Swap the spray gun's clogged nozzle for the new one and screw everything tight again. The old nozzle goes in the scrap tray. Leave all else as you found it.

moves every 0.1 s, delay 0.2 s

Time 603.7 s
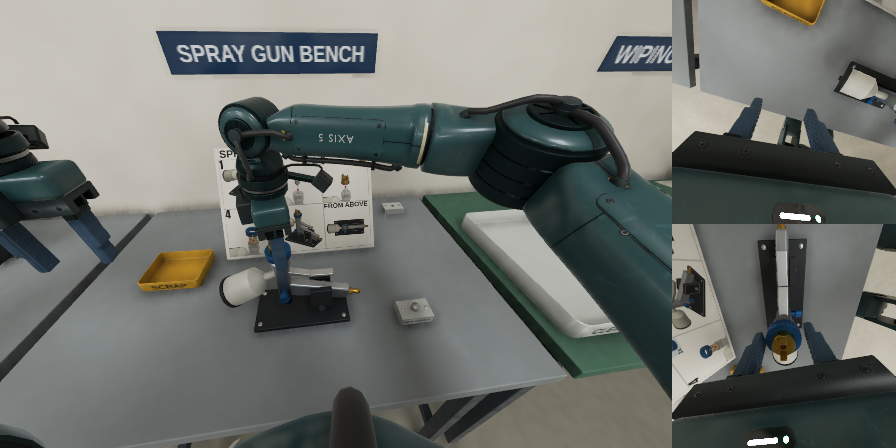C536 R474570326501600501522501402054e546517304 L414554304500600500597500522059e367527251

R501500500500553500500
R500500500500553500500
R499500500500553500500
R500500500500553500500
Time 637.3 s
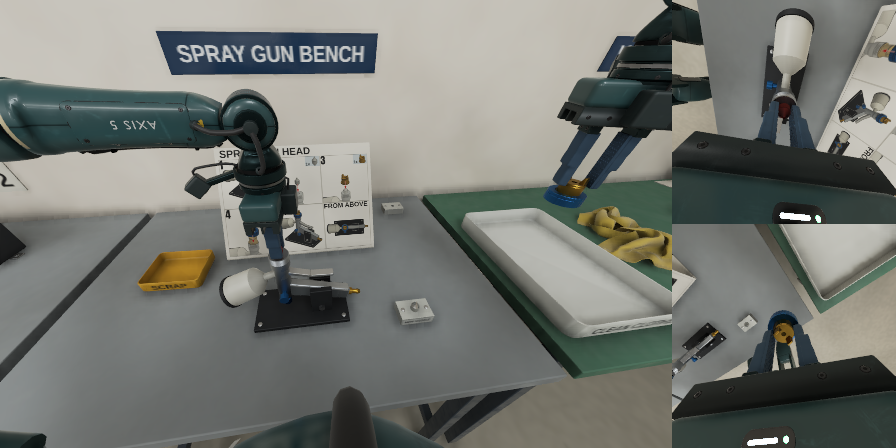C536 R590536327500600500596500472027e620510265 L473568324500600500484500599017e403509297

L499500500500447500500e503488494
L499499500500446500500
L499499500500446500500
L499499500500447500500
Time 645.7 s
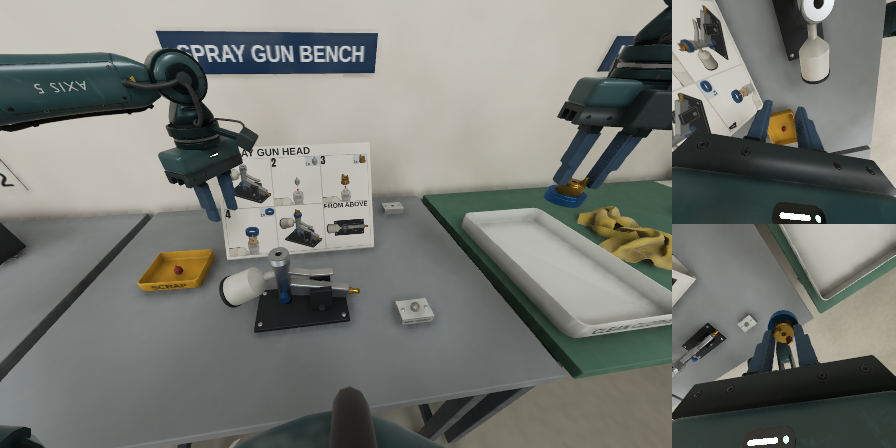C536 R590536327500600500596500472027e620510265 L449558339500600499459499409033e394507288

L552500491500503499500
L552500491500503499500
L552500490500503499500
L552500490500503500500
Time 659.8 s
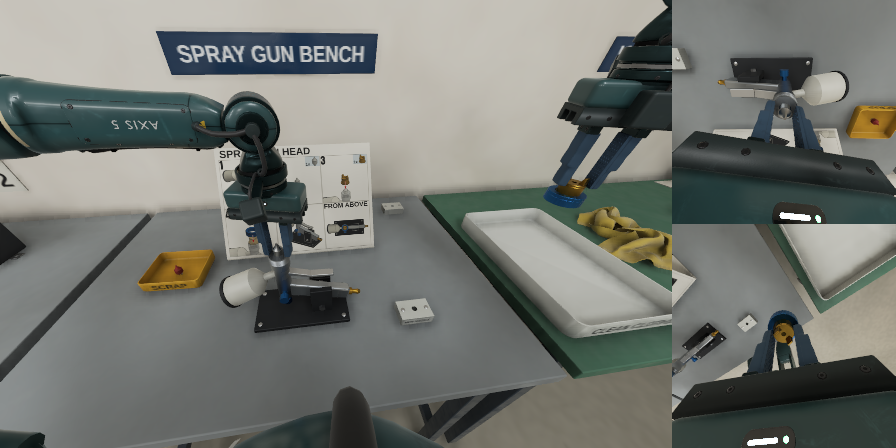C536 R590536327500600500596500472027e620510265 L474569324500600500400500502027e404509297

L500500499500465500500
L499500500500485500500
hold
L500500500500500500474
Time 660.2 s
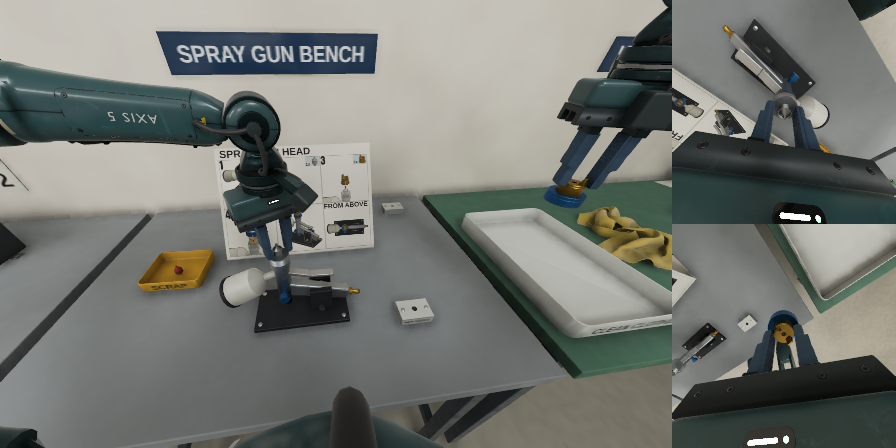C536 R590536327500600500596500472027e620510265 L474569324500600500422500438027e405505295

hold
hold
hold
L500500500500502500500
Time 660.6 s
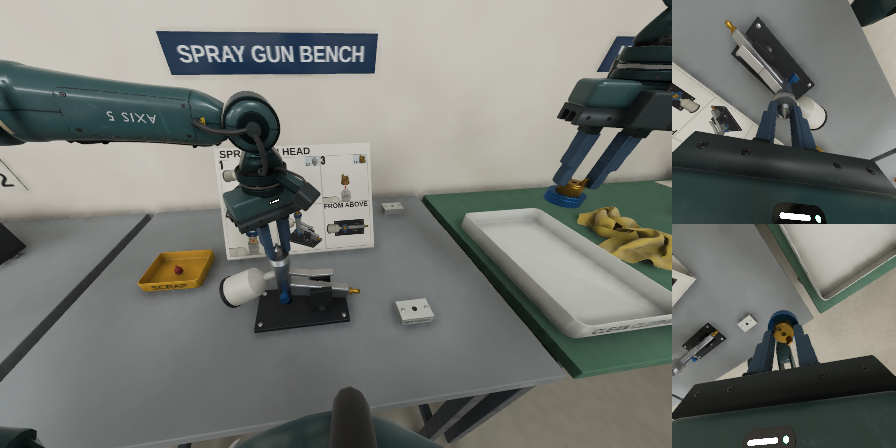C536 R590536327500600500596500472027e620510265 L473569324499600500423499436017e405505295

L500500500500518499500
L500500500500538499500
L501500500500550500500
L501500500500553500500e498508503
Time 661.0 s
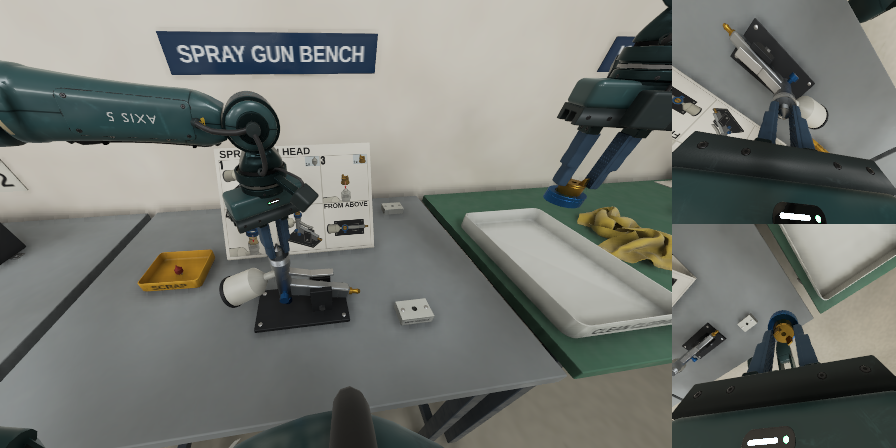C536 R590536327500600500596500472027e620510265 L473569324500600500417500444017e404505295

L501500500500553500500
L501500500500553500500
L501500500500553500500
L501500500500553500500
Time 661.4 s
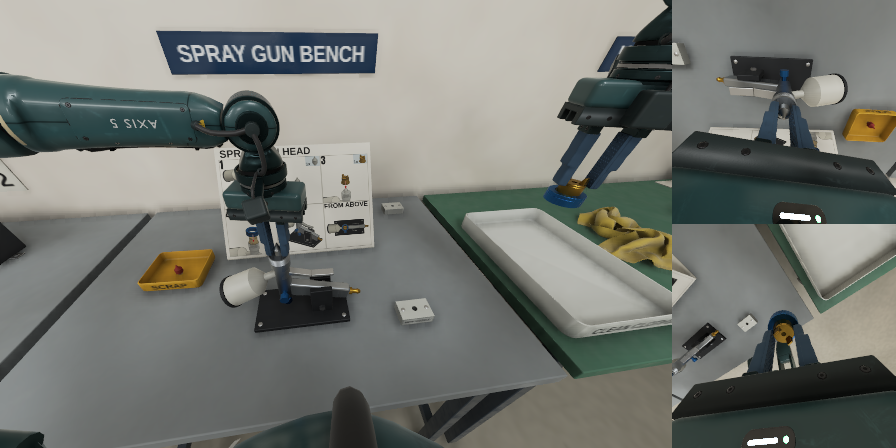C536 R590536327500600500596500472027e620510265 L473569324500600500401500517017e404509297

L501500500500553500500e498507502
L501500500500553500500
L501500500500553500500
L501500500500553500500
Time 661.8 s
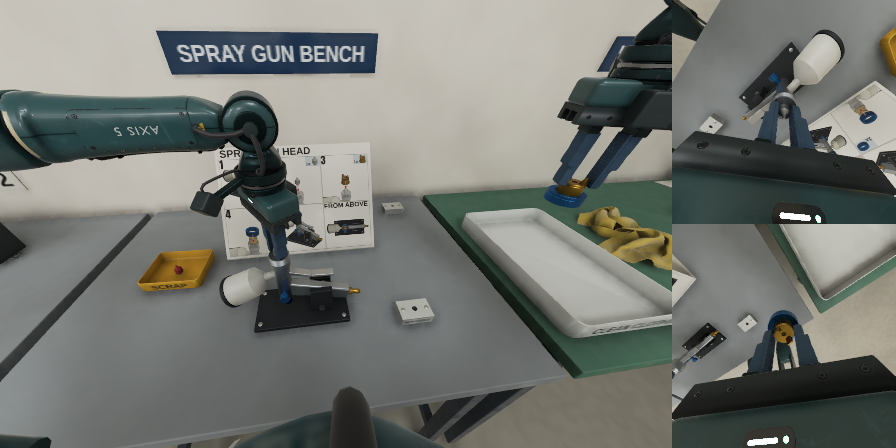C536 R590536327500600500596500472027e620510265 L473569324500600500442500581017e403513298

L501500500500553500500e500506502
L501500500500553500500
L501500500500553500500
L501500500500553500500
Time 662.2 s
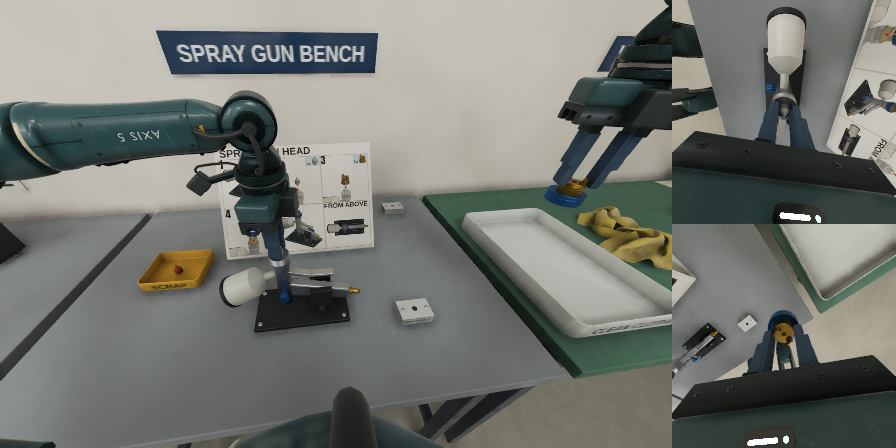C536 R590536327500600500596500472027e620510265 L473569324500600500516500599017e402517299

L501500500500553500500e501506503
L501500499500553500500
L501500499500553500500
L501500499500553500500
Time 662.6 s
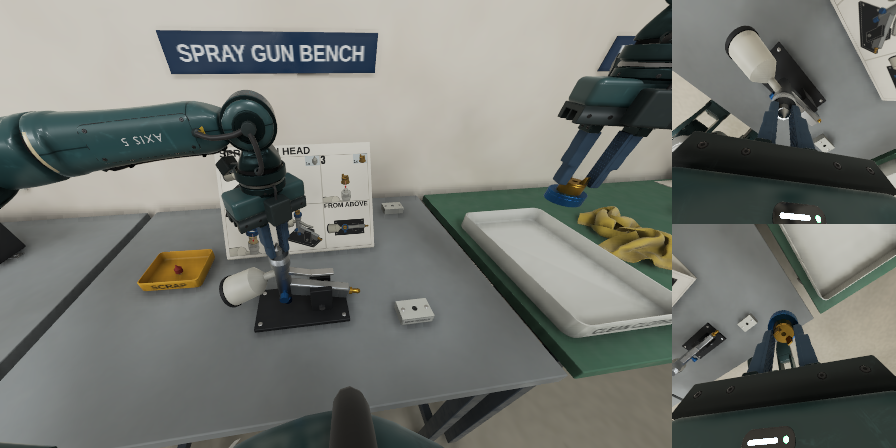C536 R590536327500600500596500472027e620510265 L473569324500600500581500558017e402520301

L501500499500553500500e501506502
L501500499500553501500
L501500499500553501500
L500500499500552500500e501503501
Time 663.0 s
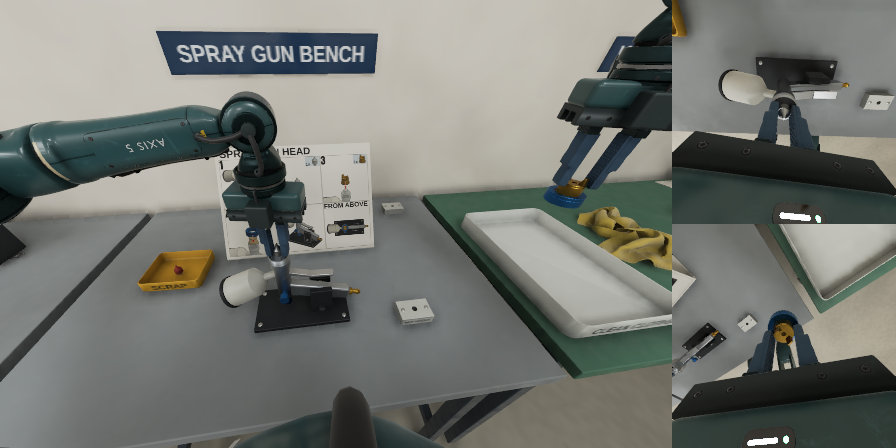C536 R590536327500600500596500472027e620510265 L474569324500600500599500484017e402523301

L500500499500536500500
L500500499500515500500
hold
hold
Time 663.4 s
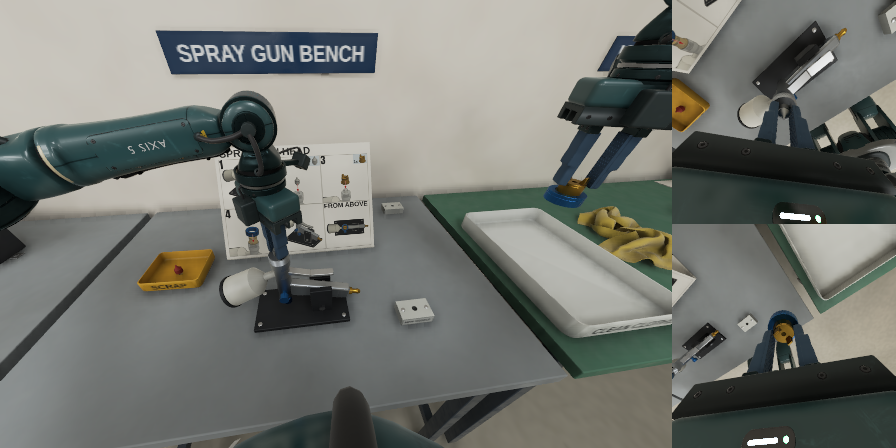C536 R590536327500600500596500472027e620510265 L473569324500600500566500425017e402525302

L500500499500500500510
hold
L500500500
hold
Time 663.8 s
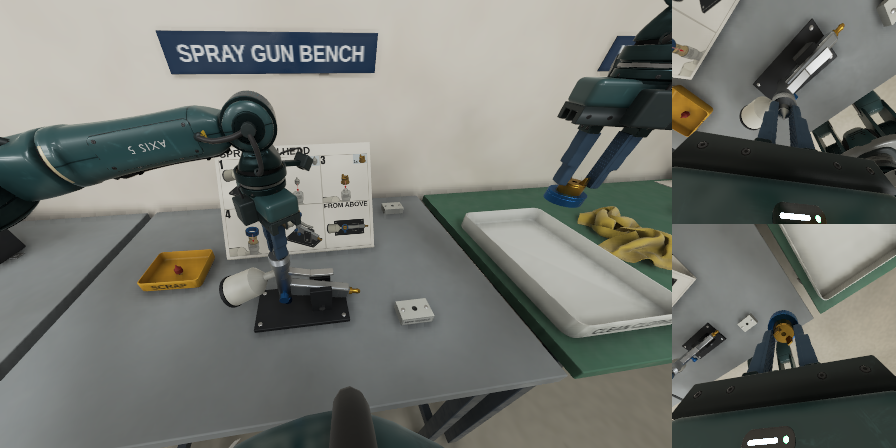C536 R590536327500600500596500472027e620510265 L474569324500600500564500423020e402525302

L500500500500491500500
L500500500500471500500
L500500500500455500500
L500500500500448500500
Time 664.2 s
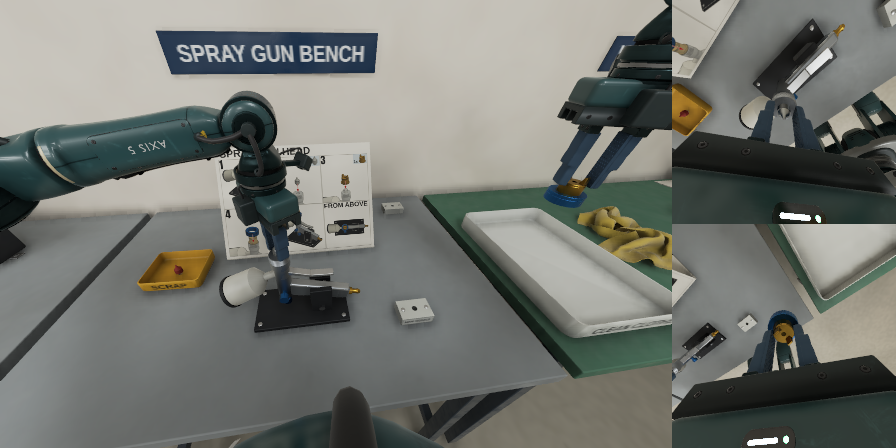C536 R590536327500600500596500472027e620510265 L474569324500600500567500426027e402525302

L500500500500447500500e500492498
L500499500500447500500
L500500500500447500500
L500500500500447500500
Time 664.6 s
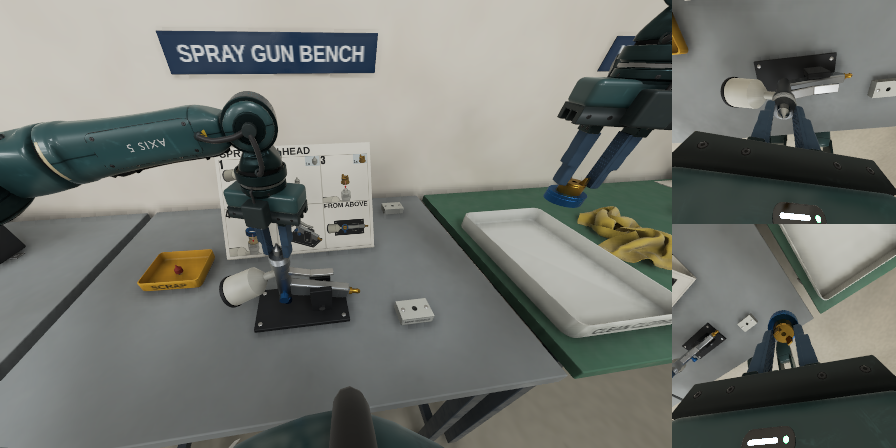C536 R590536327500600500596500472027e620510265 L474569324500600500599500489027e402523301

L500500500500447500500e501492498
L500500500500447499500
L500500500500447499500
L500500500500447500500e500491497
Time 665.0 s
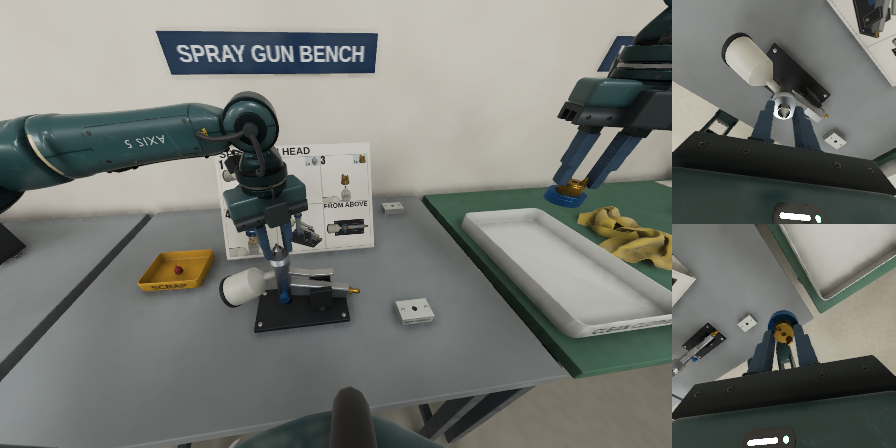C536 R590536327500600500596500472027e620510265 L474569324499600500578501562027e403520301

L500499500500447500500
L500499500500447500500
L500500500500447500500
L500500500500447500500e501490497
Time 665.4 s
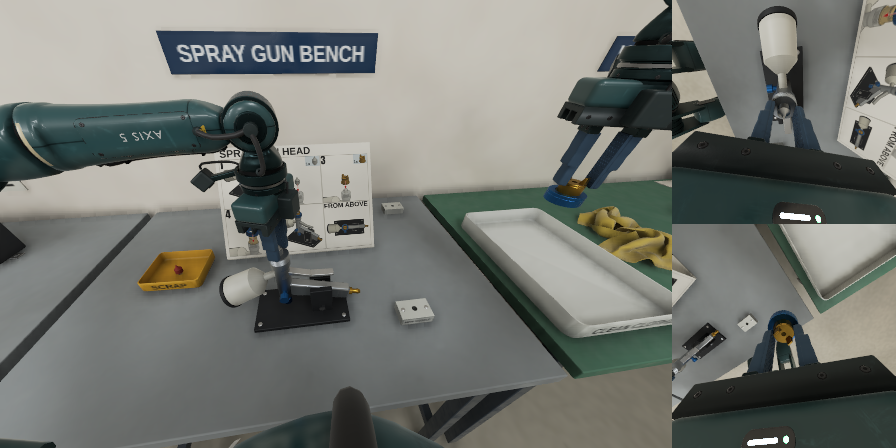C536 R590536327500600500596500472027e620510265 L474569324500600500511500599027e402517300

L500500500500447500500
L500500500500448500500
L500500500500448500500
L500500500500447500500e503489496
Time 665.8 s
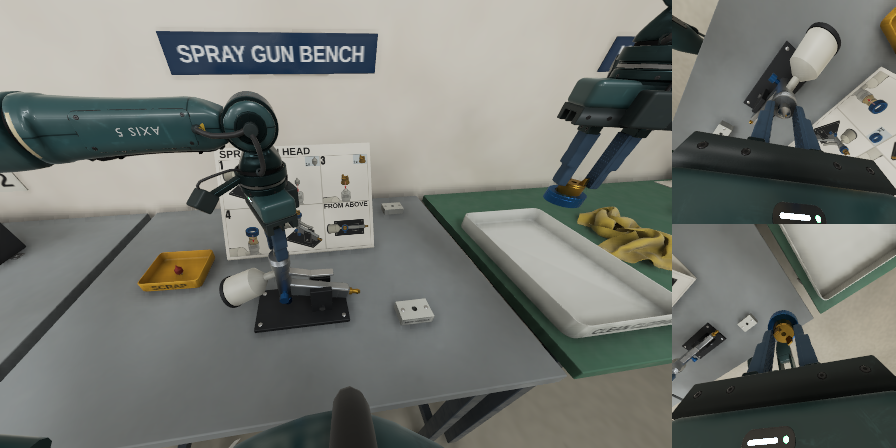C536 R590536327500600500596500472027e620510265 L474569324500600500437500578027e403513298

L500500500501447500500
L500499500500447500500
L500500500500447500500
L500500500500447500500e503489496
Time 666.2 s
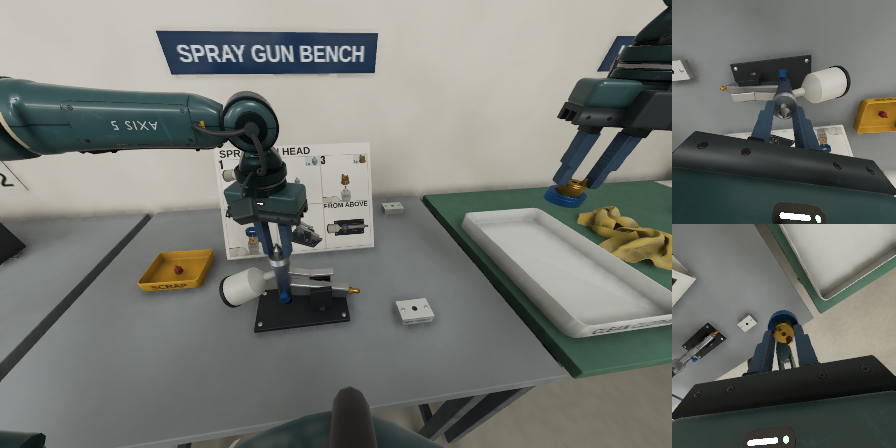C536 R590536327500600500596500472027e620510265 L474569324500600500401500511027e403509297

L500500500500455500500
L500500500500475500500
L500500500
hold
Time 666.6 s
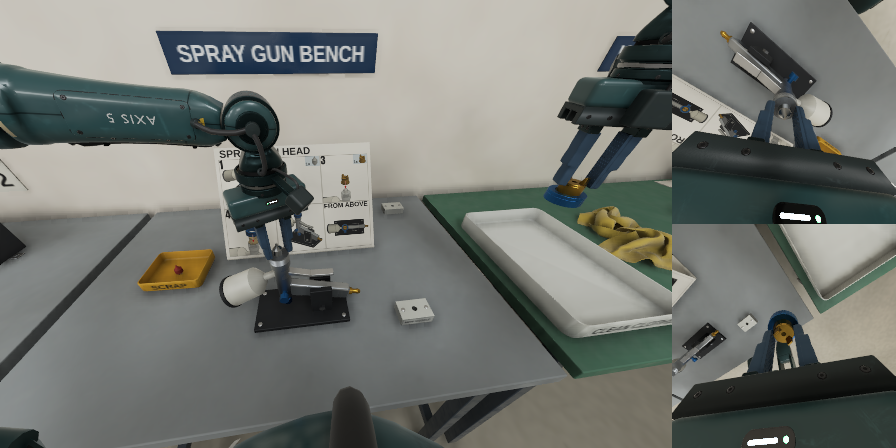C536 R590536327500600500596500472027e620510265 L474569324500600500419500441027e405505295

L500499500500500500474
L500500500
hold
hold
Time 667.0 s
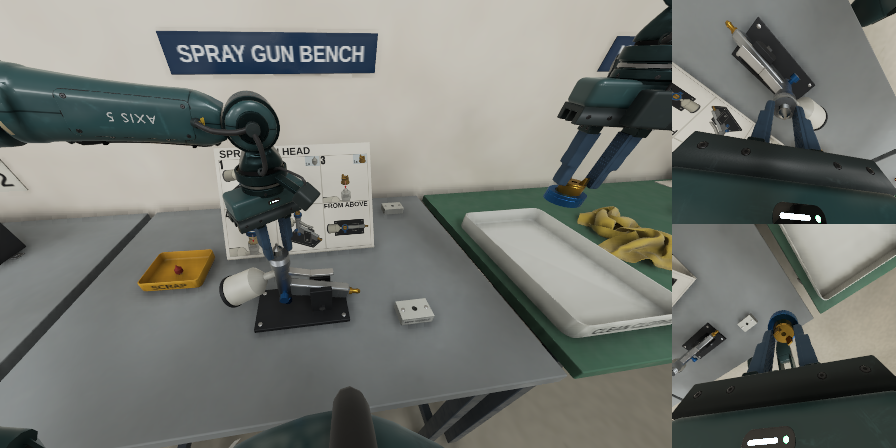C536 R590536327500600500596500472027e620510265 L474569324500600500423500436024e405505295

L500500500500509500500
L500500500500529500500
L500500500500545500500e498507503
L500500500500552500500
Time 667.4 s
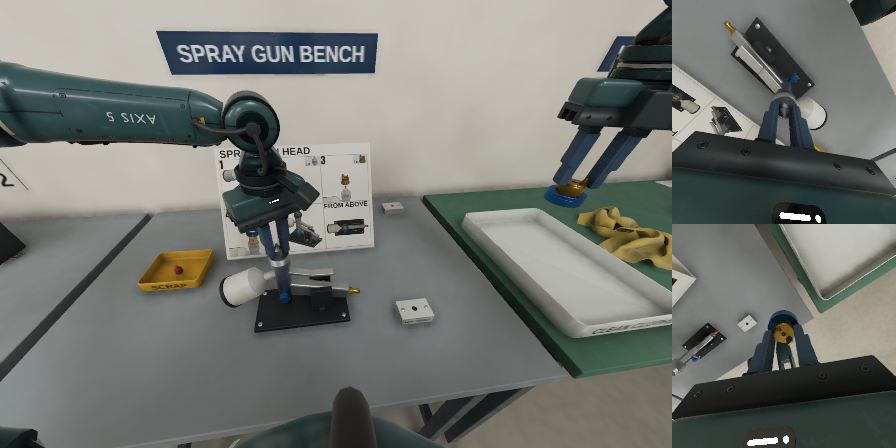C536 R590536327500600500596500472027e620510265 L473569324500600500420500439017e405505296

L501500500500553500500
L501500500500553500500
L501501500500553500500
L501501500500553500500e499507502
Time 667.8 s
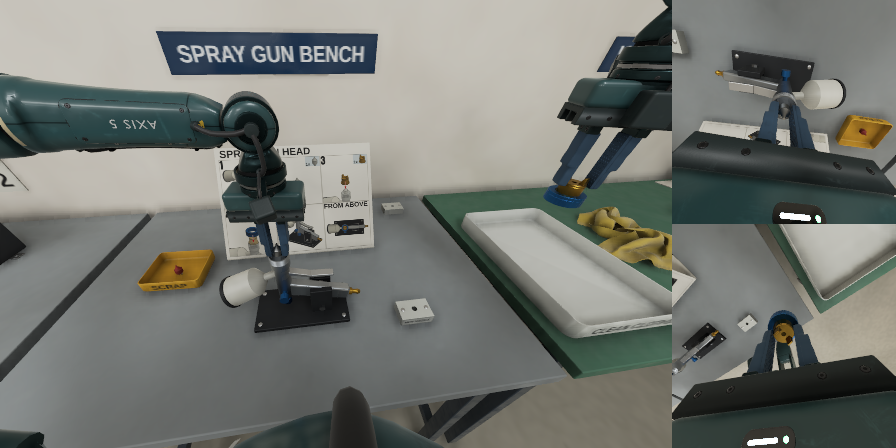C536 R590536327500600500596500472027e620510265 L473569324500600500400500507017e404509297

L501501500500553500500
L501501500500553500500
R500499500 L501501500500553500500
L501501500500553500500
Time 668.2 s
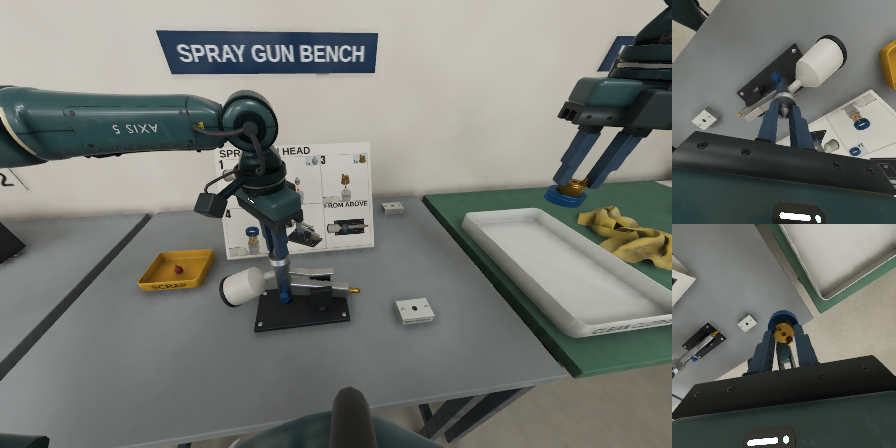C536 R590536327500600500596500472027e620510265 L473569324500600500434500575017e403513298

L501501500500553500500e501506503
L501501500500553500500
L501501500500553500500
L501501500500553500500
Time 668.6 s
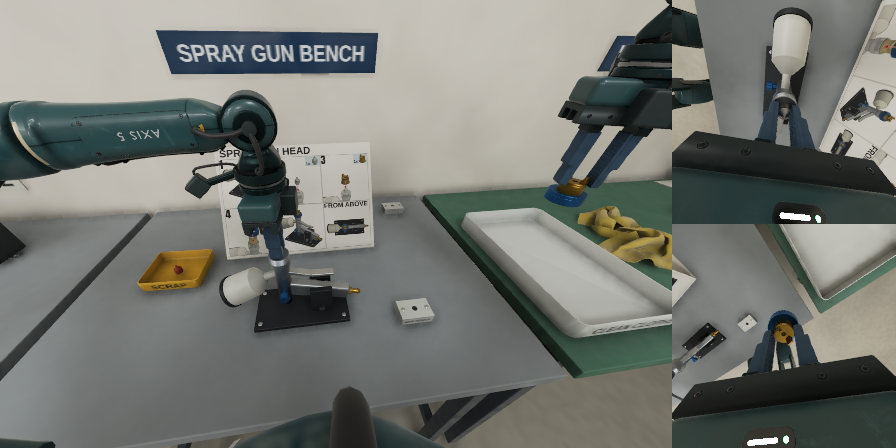C536 R590536327500600500596500472027e620510265 L473569324500600500506500600017e402517299

L501501500500553500500e500506502
L501501500500553500500
L501501500500553500500
L501501499500553500500
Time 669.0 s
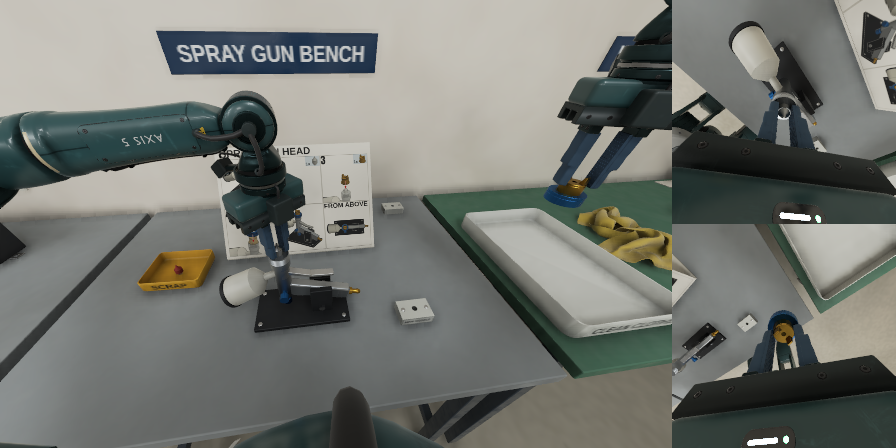C536 R590536327500600500596500472027e620510265 L473569324500600500575500566017e402520301

L501501499500548500500
L501501499500535500500e501502501
L501501499500523500500
L501501499500518500500
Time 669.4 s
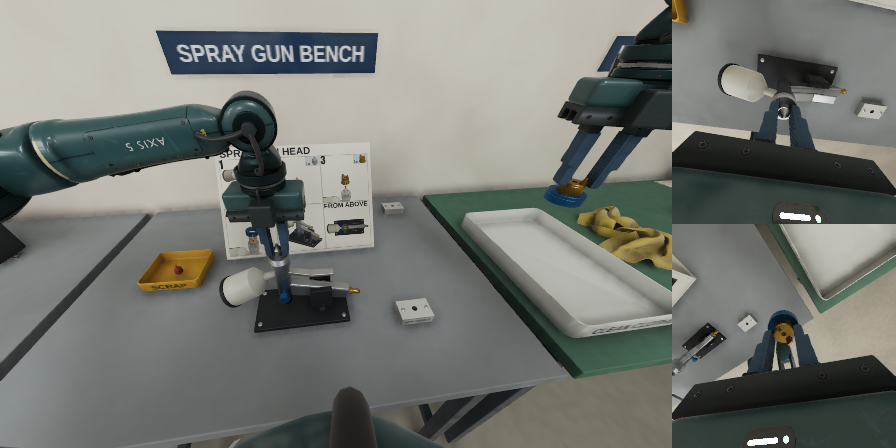C536 R590536327500600500596500472027e620510265 L473569324500600500600500497017e402523302

L500501499500518500500
L500501499500518500500
L500501499500523500500
L500501499500536500500
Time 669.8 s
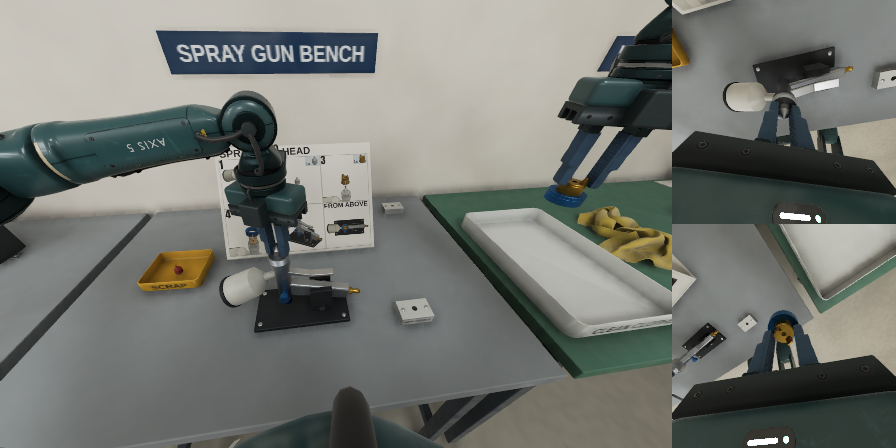C536 R590536327500600500596500472027e620510265 L474569324500600500594500466017e402524302

L500501499500539501500
L500501500500524500500
L500501500500508500500
hold
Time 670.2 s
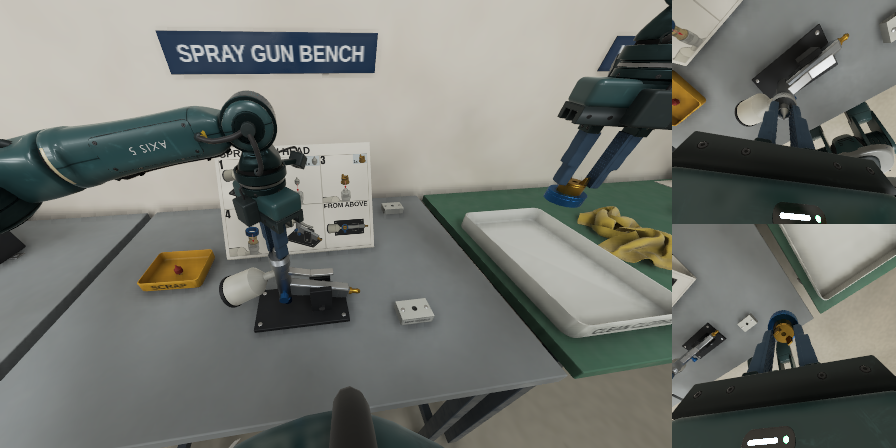C536 R590536327500600500596500472027e620510265 L473569324500600500569500428017e402526302

hold
L500501499500500500510
hold
L500500500
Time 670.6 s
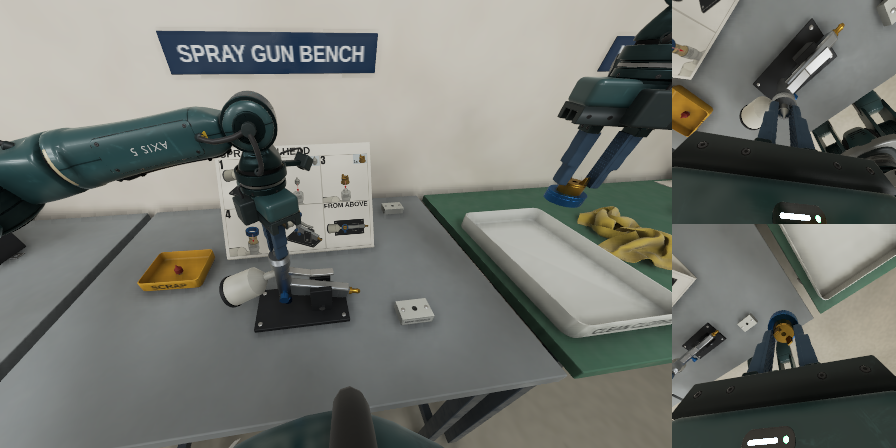C536 R590536327500600500596500472027e620510265 L474569324500600500564500423017e403526302

hold
L500500500500491500500e500495499
L500500500500472500500
L500500500500456500500
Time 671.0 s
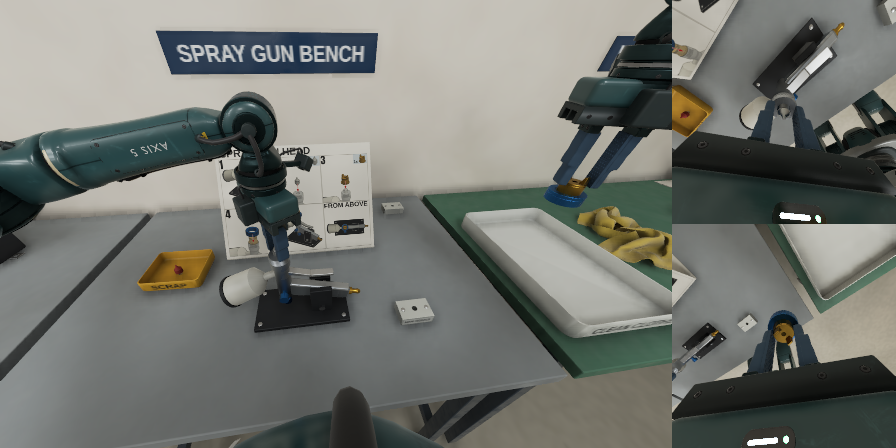C536 R590536327500600500596500472027e620510265 L474569324500600500564500423027e402526302

L500500500500450500500
L500500500500449500500e500492498
L500500500500449500500
L500499500500448500500
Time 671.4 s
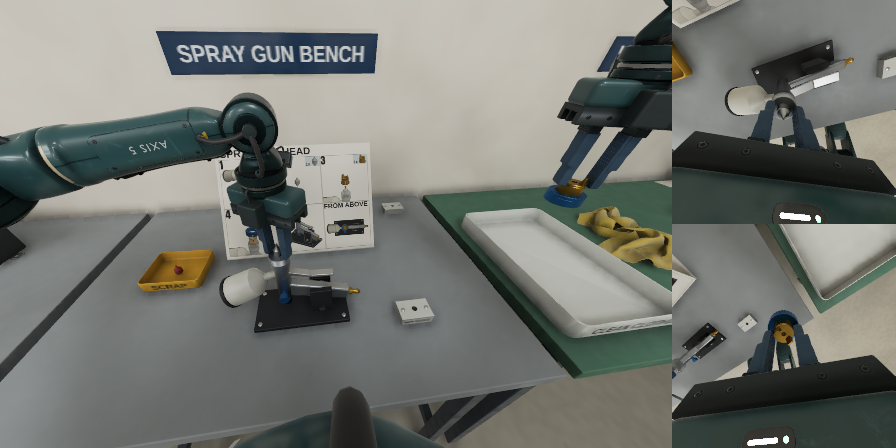C536 R590536327500600500596500472027e620510265 L474569324500600500595500468027e402524302

L500499500500448500500
L500500500500449500500e499492497
L500501500500449500500
L500500500500449500500
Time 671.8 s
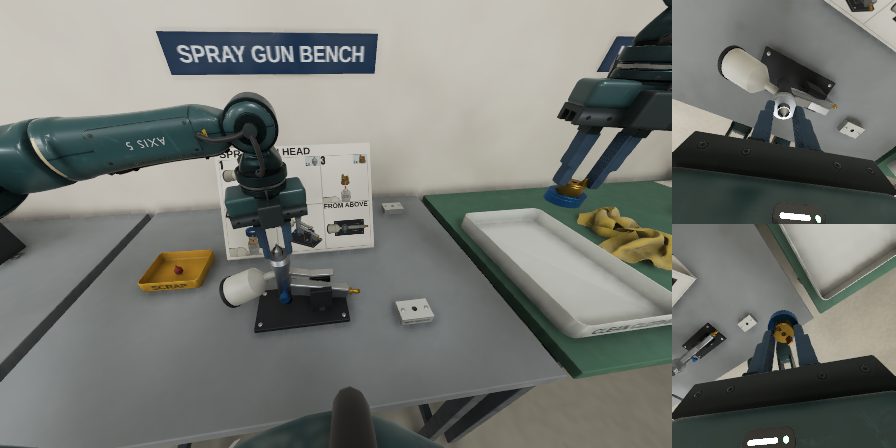C536 R590536327500600500596500472027e620510265 L474569324500600500591500542027e402522301

L500500500500449500500
L500500500501448500500e500491497
L500499500501448500500
L500499500500449500500
